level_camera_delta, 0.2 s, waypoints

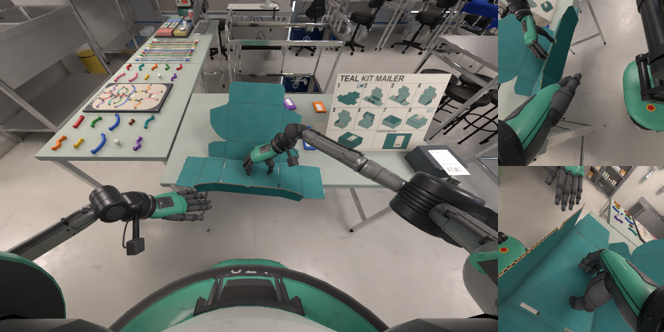R 40 544 362, -1 100 -6, -100 0 4, 60, tips 13 9 124, 21 85 125, 4 82 124, -12 86 121, -27 86 110. L -219 529 166, -15 99 -8, -82 -17 -54, 28, tips 56 -104 74, 27 -143 97, 4 -150 106, -18 -145 97, -40 -122 85. Base. Head 0 50. Camera 1341, 0 81 58, 100 0 0

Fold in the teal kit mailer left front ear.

R503510498499500500501t503500501i500500500m500503501r500500500l499502499 L471488520492507512501t500500500m500497496r500500500l500501501 B500500500
